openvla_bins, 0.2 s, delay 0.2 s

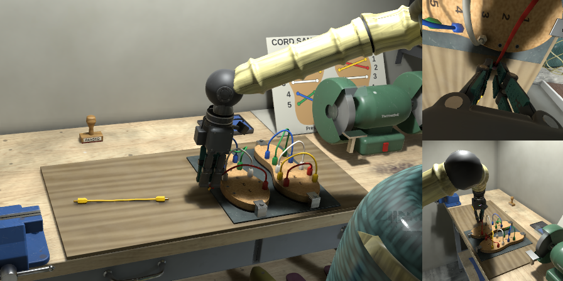R -5 89 1435, -16 89 42, 26 45 -86, 13. Camera 1652, 8 -89 -46

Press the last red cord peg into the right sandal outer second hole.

137 125 129 138 150 95 0
